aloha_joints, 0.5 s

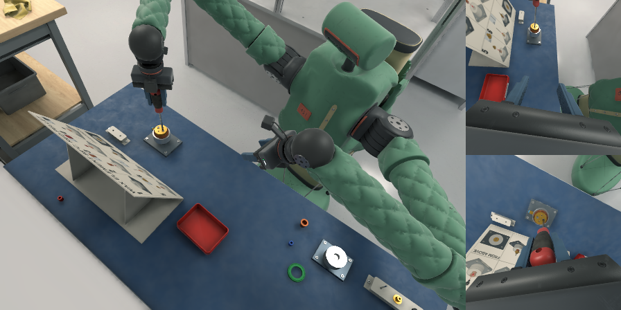R joints -33 124 53 115 121 -90 3, 629 -319 228, 1 0 -100, -72 69 0, 33. L joints 105 49 -71 125 -58 67 -9, 548 31 270, 0 -67 -75, -100 0 0, 58. Torso joints 455. Base. Camera 936 282 900, -43 -36 -82, -73 68 8
[1.825, 0.861, -1.246, 2.181, -1.019, 1.161, -0.155, 0.52, -0.570, 2.165, 0.920, 2.007, 2.113, -1.566, 0.044, 0.30, 0.455, 0.000, 0.000, 0.000]

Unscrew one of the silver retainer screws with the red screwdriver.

[1.826, 0.860, -1.246, 2.180, -1.018, 1.162, -0.155, 0.52, -0.682, 2.128, 1.062, 2.006, 2.071, -1.637, -0.999, 0.00, 0.454, 0.000, 0.000, 0.000]
